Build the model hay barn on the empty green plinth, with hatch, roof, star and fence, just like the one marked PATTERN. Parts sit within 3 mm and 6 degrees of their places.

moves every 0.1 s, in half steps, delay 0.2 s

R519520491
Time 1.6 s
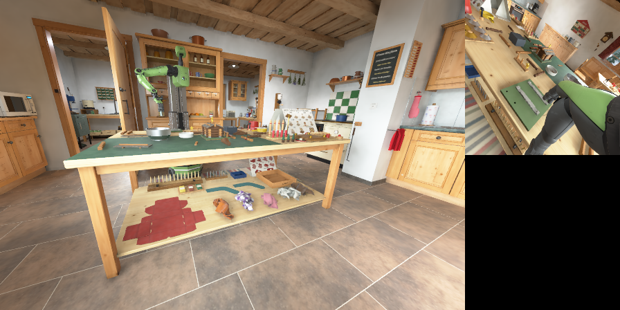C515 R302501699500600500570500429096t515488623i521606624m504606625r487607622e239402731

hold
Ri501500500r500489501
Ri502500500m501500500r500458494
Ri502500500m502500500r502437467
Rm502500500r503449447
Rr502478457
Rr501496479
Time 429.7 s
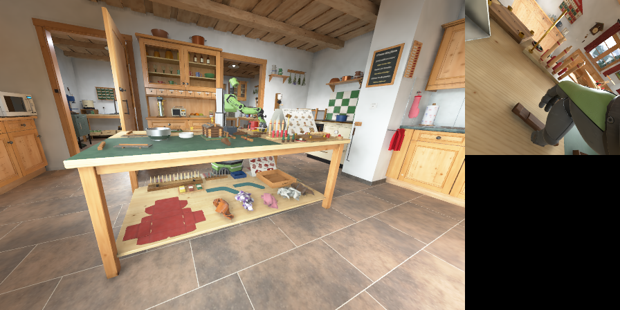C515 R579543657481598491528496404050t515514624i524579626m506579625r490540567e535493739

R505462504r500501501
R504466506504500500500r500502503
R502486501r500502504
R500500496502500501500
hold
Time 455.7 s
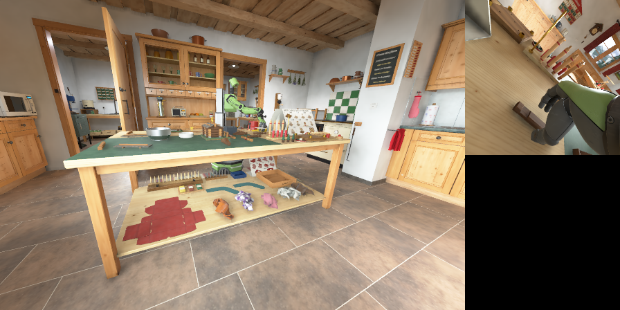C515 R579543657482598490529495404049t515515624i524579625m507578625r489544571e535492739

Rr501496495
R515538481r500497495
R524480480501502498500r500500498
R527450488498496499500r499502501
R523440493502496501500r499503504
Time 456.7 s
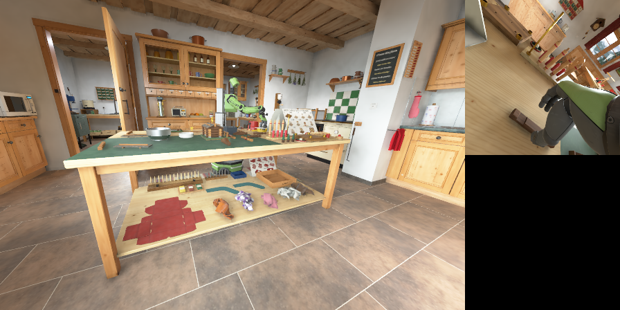C515 R581538656480598494526499403051t515514624i524579625m507579625r490540566e535491738

hold
R506504501501500498500
R514506502502500495500
R526510505504500491500
R532514508505500489500
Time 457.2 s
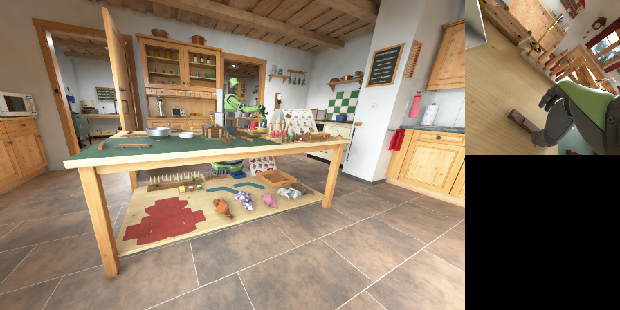C515 R582536656481598495526501403051t515514624i524579625m507579625r490540566e536489738

R527524508504500491500
R516532503503500493500
R506532501
R503526499499500497500
R501522498
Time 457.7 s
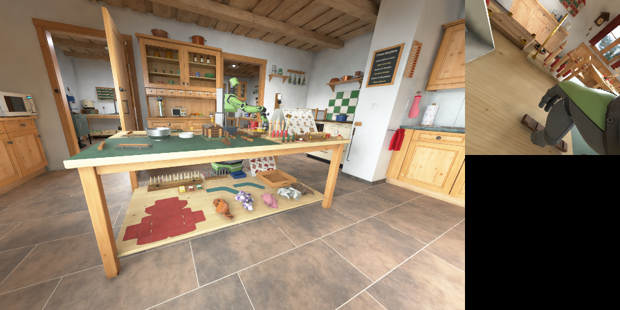C515 R587542658488599499526502403051t515514624i524579625m507579625r490540566e541486739

R501518498501498498500
R503512499
hold
hold
hold
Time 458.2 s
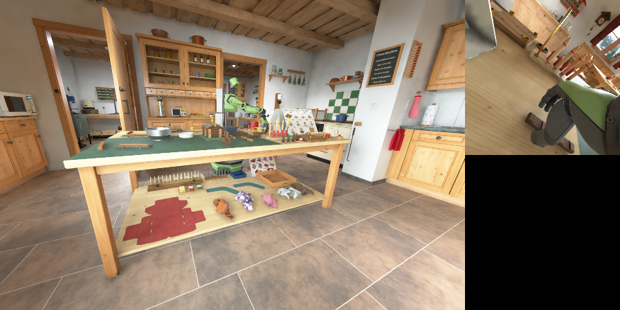C515 R588545658489599499527502404051t515514624i524579625m507579625r490540566e541486740

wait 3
R499510497t500505500i500495500m500495500
R499518497498500499500
R498520499499500497500t500505500i500495500m500495500
R501520498t500504500i500496500m500496500e501496503
R501518498t500504500i500497500e499500502
R501518498498500499500t500502500r500500499e500508500
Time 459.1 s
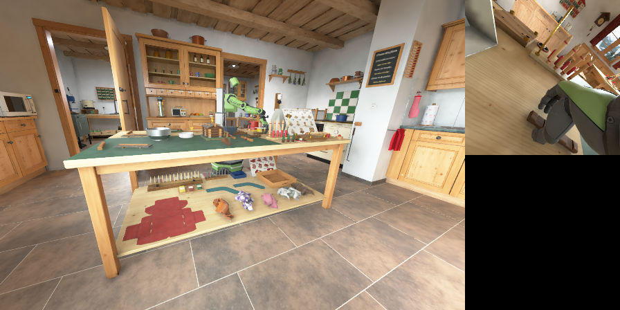C515 R587548658490600498527501404040t515519624i524574625m506574625r490540566e541485740

Rt500507499i499496499m500496499r500500498
R500506500t500501500i500498500m500499500r500500499
Ri500501500m500501500r500500501
R501504498t500501501i500498501m500497501r500500501
Rt500503500i500495500m500495500
